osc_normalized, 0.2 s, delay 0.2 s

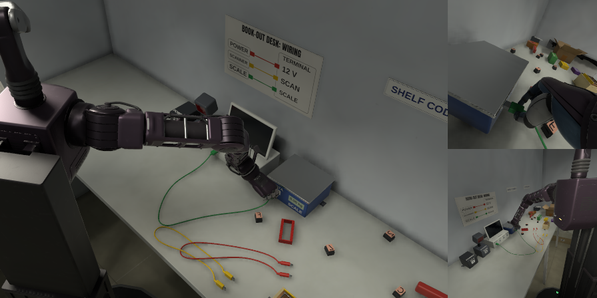R 339 -574 49, 25 -25 -94, -59 -81 6, 4, tips 11 29 104, 13 52 105, 6 38 53, -8 36 47, -18 35 43. Base. Camera -633 -558 1139, 73 12 -68, 17 -99 1

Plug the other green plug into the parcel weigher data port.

[0.014, -0.012, -0.004, 0.003, -0.004, -0.018, 1.00, 0.000, 0.008, 0.000, 0.000, 0.000, 0.000, 0.000, 0.000, -0.008, 0.000, 0.000, 0.000, 0.000, 0.000, 0.000, 0.000, 0.000, 0.000]
